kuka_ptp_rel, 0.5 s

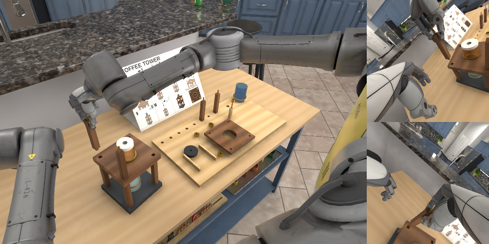R joints 81 11 -74 75 43 -84 87, 731 131 328, -1 -1 -100, 99 -11 -1, 4, tips 16 37 134, 18 65 135, 7 48 68, -11 47 60. L joints 47 55 -44 93 70 -58 0, 726 288 262, 0 0 -100, -77 63 0, 60, tips 12 -13 134, 26 -89 135, 7 -89 135, -11 -44 71. Torso joints 862. Base. Camera 186 463 836, 42 -64 -65, -83 -56 2

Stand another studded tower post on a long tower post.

R: PTP_REL {A1 -1.82, A2 -1.02, A3 -1.31, A4 -1.59, A5 -1.72, A6 1.83, A7 0.48}
R: GRIP(0.0)
R: SET_thumb({thumb_x 0.3, thumb_y -0.2, thumb_z 0.9})
L: PTP_REL {A1 -0.09, A2 0.06, A3 0.06, A4 -0.05, A5 0.11, A6 0.08, A7 -0.15}
L: GRIP(60.1)
